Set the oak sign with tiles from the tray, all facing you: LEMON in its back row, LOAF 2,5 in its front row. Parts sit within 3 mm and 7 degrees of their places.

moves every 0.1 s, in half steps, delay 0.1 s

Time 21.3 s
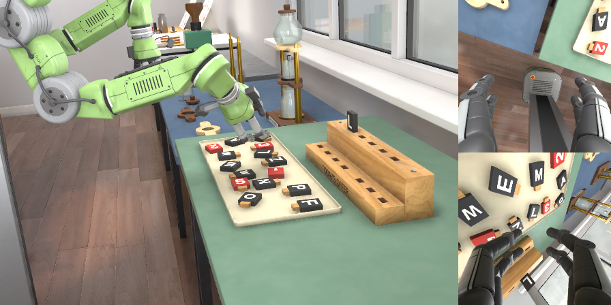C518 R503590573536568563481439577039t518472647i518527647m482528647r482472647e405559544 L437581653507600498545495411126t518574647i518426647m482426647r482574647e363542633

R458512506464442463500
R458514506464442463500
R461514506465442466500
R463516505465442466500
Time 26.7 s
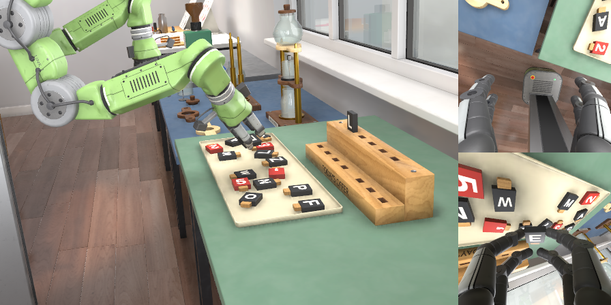C518 R505592568537576553463459584031t518478647i518525647m482509643r482491643e408560544 L437580653507600498545495411126t518574647i518426647m482426647r482574647e363541633

R556474476534566529500t500515495i500479493m500494498r500506498
R554474478534566529500
R552476478534566529500m500496498r500504498
R551476480534564529500
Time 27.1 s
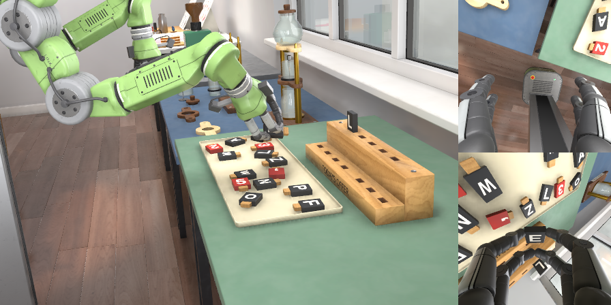C518 R516587563545572552510438578031t518478647i518525647m482506642r482494642e414559543 L437580653507600498545495411126t518574647i518426647m482426647r482574647e363541633

R550478485537564528500
R549478486537566528500
R545478489536564525500
R544478490537564524500
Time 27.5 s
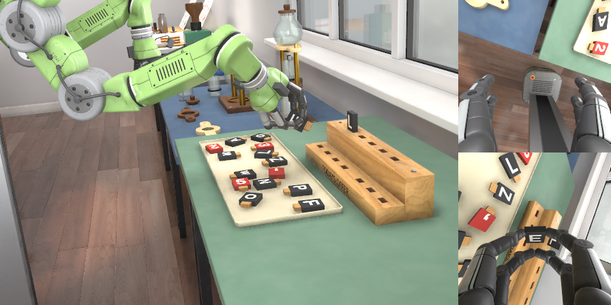C518 R529582559555570546560429536031t518478647i518525647m482506642r482494642e422557541 L437581653507600498545495411126t518574647i518426647m482426647r482574647e363541633

R541480491538564522500
R540482492539564520500
R539482494540564519500
R539482499541564517500
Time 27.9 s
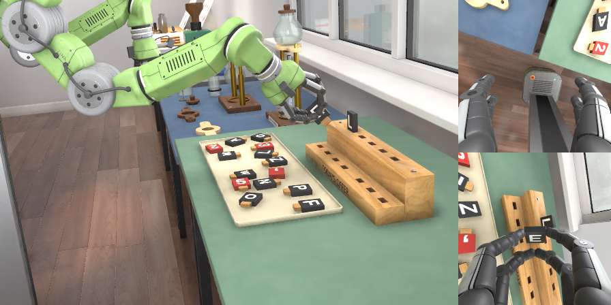C518 R540578557564568537576438482031t518478647i518525647m482506642r482494642e426555542 L437581653507600498545495411126t518574647i518426647m482426647r482574647e363541633

R536486499541562514500
R536488499542562512500
R536490499544562509500
R534492498545560507500
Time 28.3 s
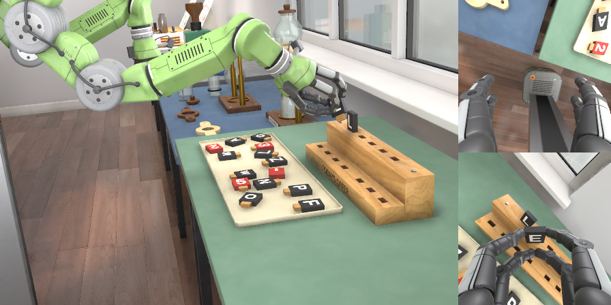C518 R549575556571565526561460432031t518478647i518525647m482506642r482494642e429553543 L437581653507600498545495411126t518574647i518426647m482426647r482574647e362541633

R533498497546560506500
R532502499546558503500
R524504499536544499500
R516506501524530499500
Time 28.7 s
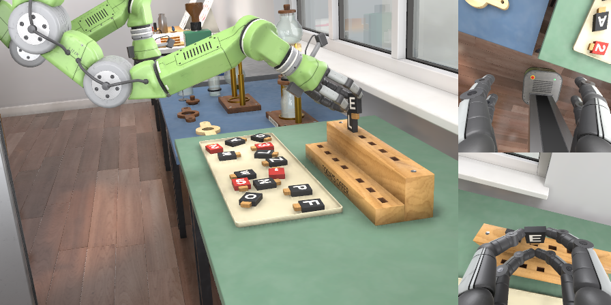C518 R556575556577561516529487405031t518478647i518525647m482506642r482494642e432552544 L437581653507600498545495411126t518574647i518426647m482426647r482574647e362541633

R507504500513516499500
Rt500510497i499485496m500502501r500498501
Rt500506498i499490497m500506502r500494502
R497498498500500500500
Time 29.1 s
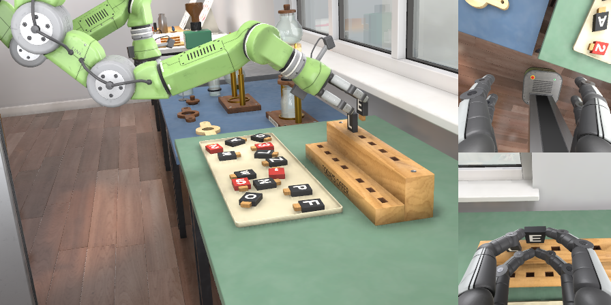C518 R559576556580559512516499401031t518478647i518525647m482507642r482493642e433552545 L437581653507600498545495411126t518574647i518426647m482426647r482574647e362541633

R498500499
R497510501499500497500i499490497
R497522501498502496500
R496532500499502497500
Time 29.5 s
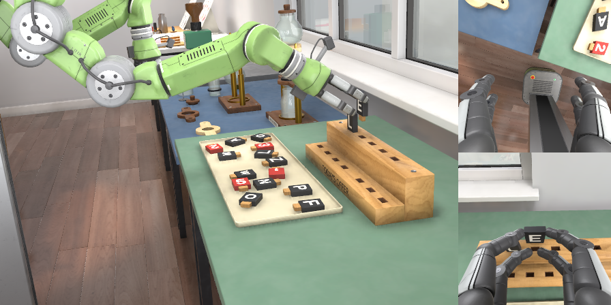C518 R559577556580559512516499401032t518477647i518525647m482512644r482488644e432553545 L437581653507600498545495411126t518574647i518426647m482426647r482574647e362541633

R497536501
R498528499
R497518501
R497512501
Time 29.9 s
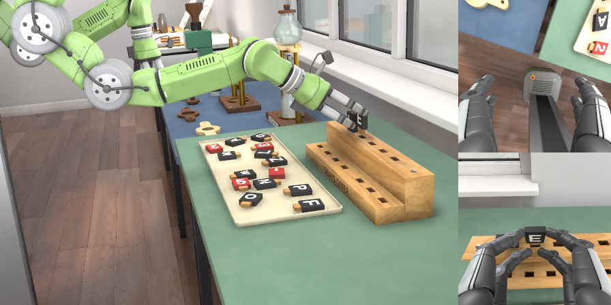C518 R558585555581558511515498401032t518477647i518525647m482512644r482488644e431554545 L437581653507600498545495411126t518574647i518426647m482426647r482574647e362541633

R497510501
hold
R498500499
hold
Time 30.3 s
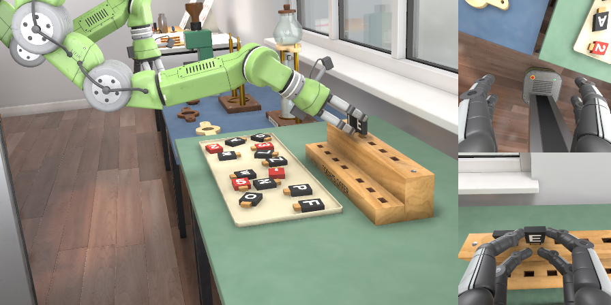C518 R558587556581558511515498401032t518477647i518525647m482512644r482488644e431555545 L437581653507600498545495411126t518574647i518426647m482426647r482574647e362541633

hold
R498502499
R498506499t500506498i499492498
Rt500502499i500497499
R497500501t500499500i500501500
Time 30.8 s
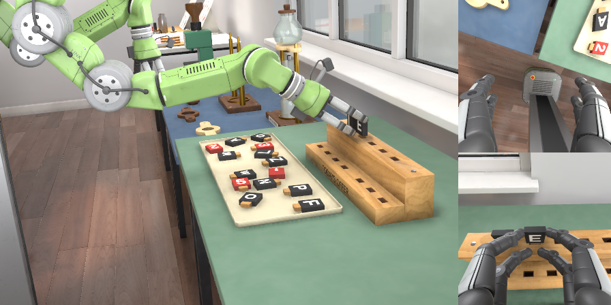C518 R558588555581558511515498401032t518477647i518525647m482512644r482488644e431555545 L437581653507600498545495411126t518574647i518426647m482426647r482574647e362541633

Rt500499500i500501500m500502500r500498500
Rt500498500i500502500m500503500r500497500
Rt500498500i500502500m500504500r500496500
Rt500496500i500504500m500504500r500496500
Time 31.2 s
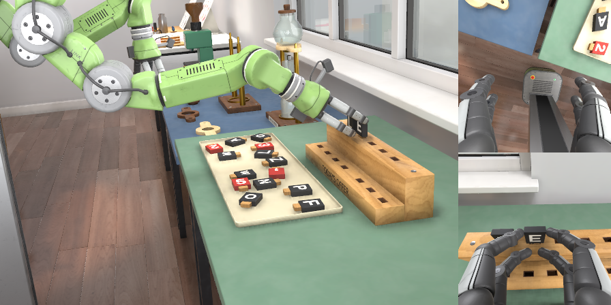C518 R558588555581558511515498401035t518476647i518527647m482513644r482487644e431555545 L437581653507600498545495411126t518574647i518426647m482426647r482574647e362541633

Rt500497500i500502500m500505501r500495501
Rt500498500i500500499
Ri500497500
Rm500501500r500499500
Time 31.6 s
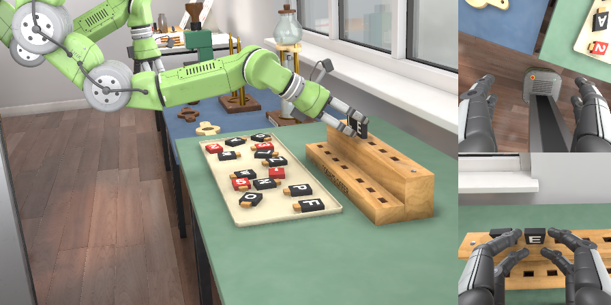C518 R558588555581558511515498401041t518472647i518529646m482519645r482481645e431555545 L437581653507600498545495411126t518574647i518426647m482426647r482574647e362541633

R493488500
R486480500496498500500
R475480506482488498500t500501500m500504501r500496501
R463486514463474498500t500499500i500501500m500507502r500493502
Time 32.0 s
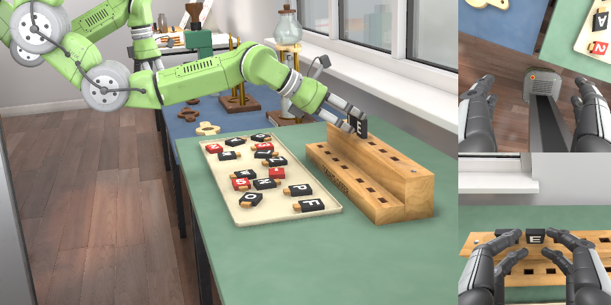C518 R556585556581558511517495402039t518472647i518527647m482519645r482481645e429555545 L437581653507600498545495411126t518574647i518426647m482426647r482574647e362541633

R446490525444462495500m500507502r500493502
R432498535432452495500t500499500m500506501r500494501
R429504540427448496500i500501500
R428506542426448498500e449512498 Le500498500
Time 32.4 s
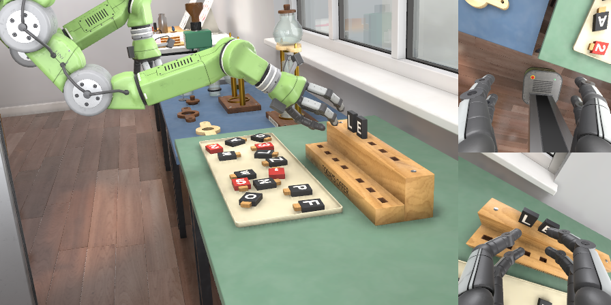C518 R544584562580560509544454423040t518471647i518527647m482526646r482474646e420556545 L437581653507600498545495411126t518574647i518426647m482426647r482574647e362541633

R427510544429446500500
R428512546431446501500
R428512546431444501500
R426512545432442502500
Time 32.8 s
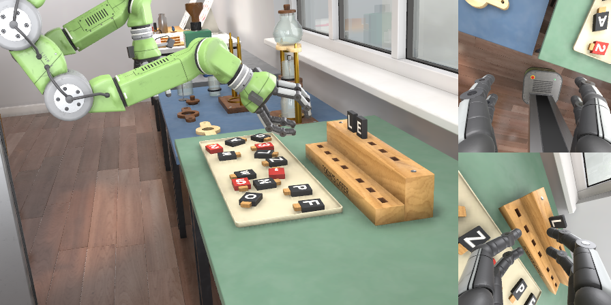C518 R528587572577564507564426480041t518471647i518528647m482528646r482472646e409558544 L437581653507600498545495411126t518574647i518426647m482426647r482574647e362541633

R423512546434442503500
R424512544435440506500
R426512545436438507500
R426512545436436507500
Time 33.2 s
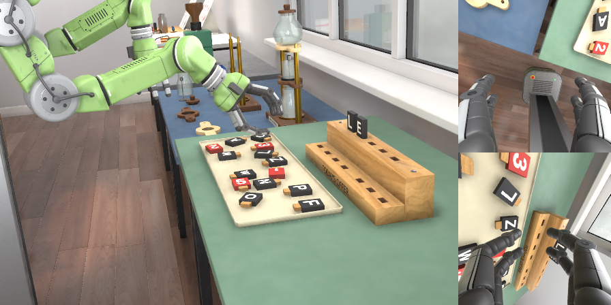C518 R509590583571570506557438554041t518471647i518528647m482528646r482472646e400556539 L437581653507600498545495411126t518574647i518426647m482426647r482574647e362541633

R427514544438436508500
R427514544441434510500
R430516543443430511500
R435520539448430512500
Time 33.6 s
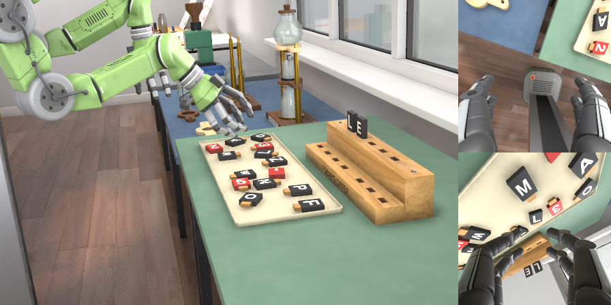C518 R493593592563577506520477595041t518471647i518528647m482528646r482472646e399555535 L437581653507600498545495411126t518574647i518426647m482426647r482574647e362541633

R450520530459442509500
R467518522471458508500
R485512512485478505500
hold
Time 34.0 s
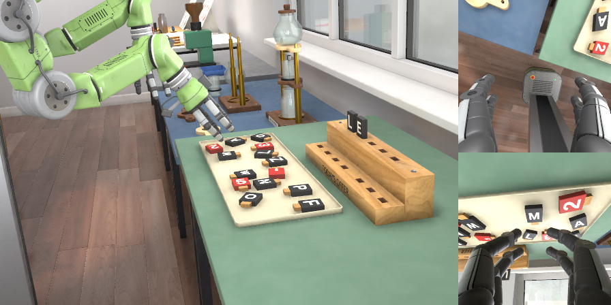C518 R486597597557582507489500599041t518471647i518528647m482528646r482472646e400555534 L437580653507600498545495411126t518574647i518426647m482426647r482574647e362541633

hold
hold
R499524497e497492498
R499548497
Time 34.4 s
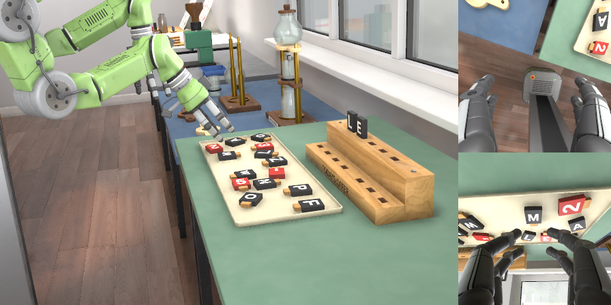C518 R486598597557582507488500599041t518471647i518528647m482528646r482472646e400555535 L437581653507600498545495411126t518574647i518426647m482426647r482574647e362541633

R499548497500498500500
R498534499
R498524499
R498520499
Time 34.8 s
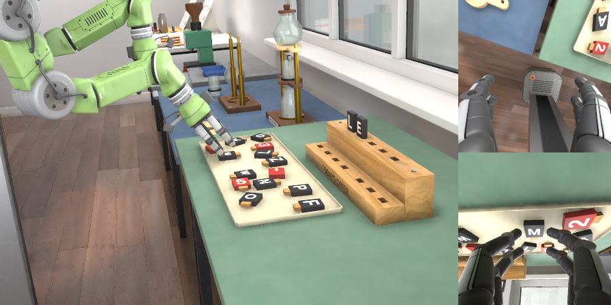C518 R486607597557582507487500599041t518471647i518528647m482528646r482472646e400555534 L437581653507600498545495411126t518574647i518426647m482426647r482574647e362540633

R500514500
R500508500
hold
R498502499
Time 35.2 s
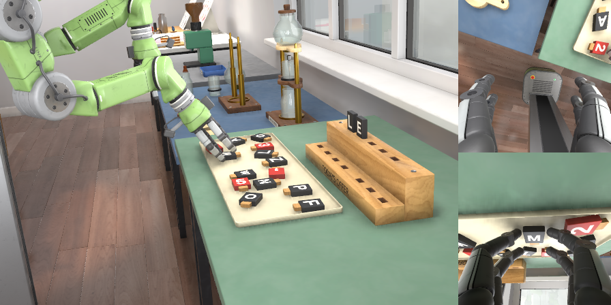C518 R486610597557582508487500599040t518471647i518528647m482528646r482472646e400555534 L437581653507600498545495411126t518574647i518426647m482426647r482574647e362540633

Rt500504500i500497500m500497500r500503500
Rt500509500i500492500m500492500r500508500
Rt500503499i500497499m500497499r500503499
Rt500507498i500489498m500490498r500510498
Rt500510496i500483495m500486495r500514495
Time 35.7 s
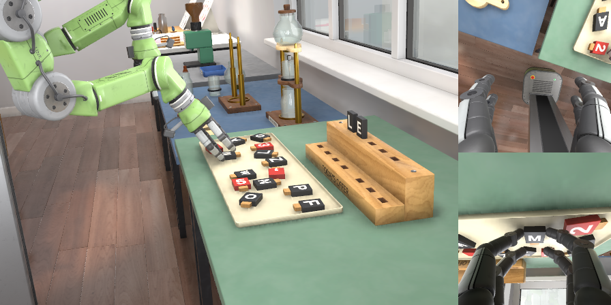C518 R486610597557582508487500599034t518476647i518525647m482523646r482477646e400555534 L437581653507600498545495411126t518574647i518426647m482426647r482574647e362540633

Rt500513496i500481494m500484495r500516495
R498498499t500514496i500480494m500487496r500513496
R498492499t500515496
R500480500t500512496i500483495m500499500r500501500
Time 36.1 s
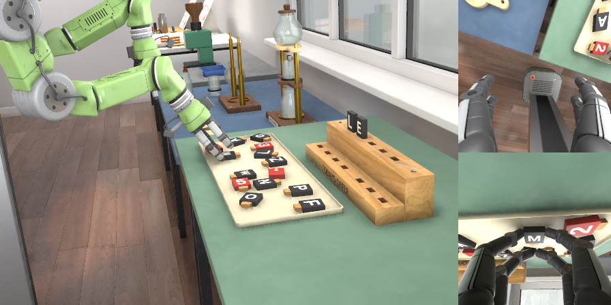C518 R486610597557582507487500599031t518477646i518523646m482507641r482493641e400555534 L437581653507600498545495411126t518574647i518426647m482426647r482574647e362540633

R500460500t500508498i500488497m500506503r500494503
R500448500t500506498i500490498m500508503r500492503
R500466500
R500488500
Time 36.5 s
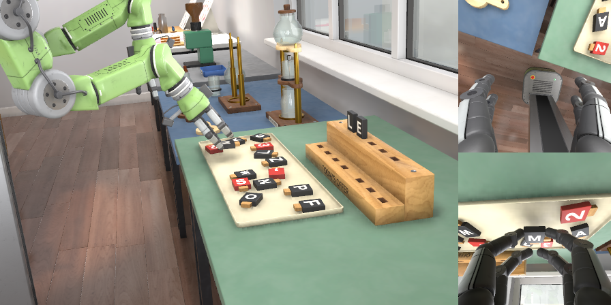C518 R486601597557582508487500599032t518477647i518524647m482512644r482488644e400554534 L437581653507600498545495411126t518574647i518426647m482426647r482574647e362540633

Rm500501500r500499500
hold
R501498498503504499500
R511488490510518499500
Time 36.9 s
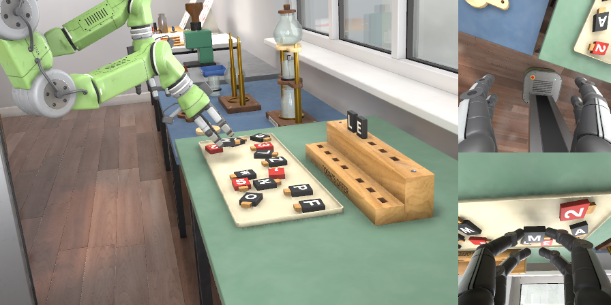C518 R486601597557582507488499599032t518477647i518524647m482514644r482486644e400554534 L437581653507600498545495411126t518574647i518426647m482426647r482574647e362540633

R525474480521534501500
R545466467529550502500
R561464456538564500500
R573464449543570499500t500508498i500488497m500499500r500501500
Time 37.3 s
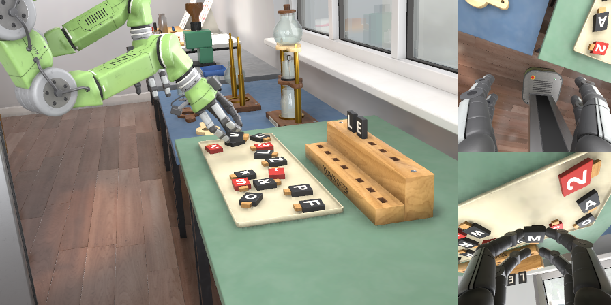C518 R494595592558581505517482597032t518477647i518524647m482514644r482486644e400553536 L437580653507600498545495411126t518574647i518426647m482426647r482574647e362540633

R575466446543568499500t500509497i500486496m500497499r500503499
R576466444543568496500t500510497i500485495m500496498r500504498
R574468443544566495500t500512497i500483495m500494498r500505498
R574468443546564494500t500513496i500481494m500494498r500506498
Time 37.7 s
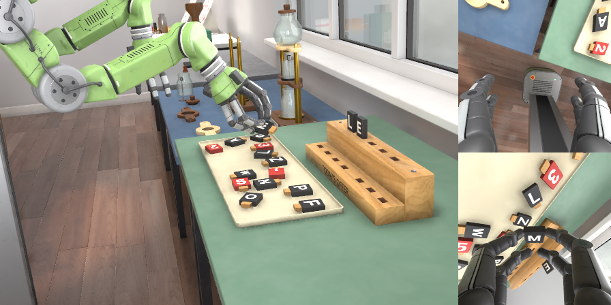C518 R510588580560580501561453564031t518477647i518524647m482511643r482489643e405553542 L437581653507600498545495411126t518574647i518426647m482426647r482574647e362540633

R573466445549564493500t500514495i500480493m500494498r500506498
R570468445550564492500
R569470444552562493500
R566468445555560492500i500479493m500498499
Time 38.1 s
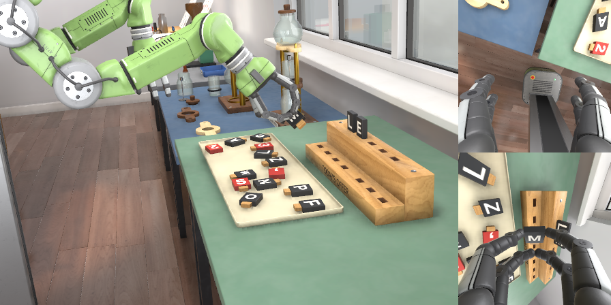C518 R527581567564577501576436508031t518477647i518524647m482507642r482493642e414552545 L437581653507600498545495411126t518574647i518426647m482426647r482574647e362540633

R562468447556560491500
R559470448559558490500
R557474448560556491500
R554478449562554492500
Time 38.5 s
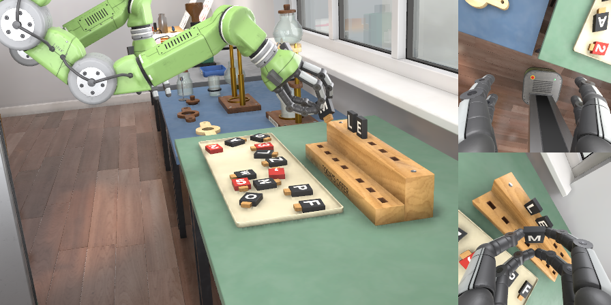C518 R543574554570571504559445441031t518477647i518524647m482507642r482493642e425550545 L437581653507600498545495411126t518574647i518426647m482426647r482574647e362540633

R554482452565552491500
R555494454565552491500
R553506458564548493500
R544516469551536494500
